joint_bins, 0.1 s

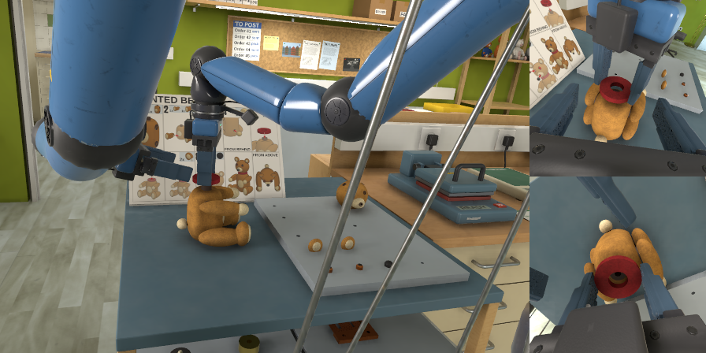R joints -19 35 67 0 -103 -41, 607 -33 145, -1 -1 -100, 86 -51 0, 57. L joints 3 33 49 72 -92 81, 609 32 169, -2 -95 -30, -100 2 0, 94. Torso joints 744. Base. Camera -154 304 417, 80 -51 -31, -51 -86 8

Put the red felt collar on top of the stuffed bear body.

128 128 127 128 128 128 127 128 128 127 128 128 128 255 128 128 128 128
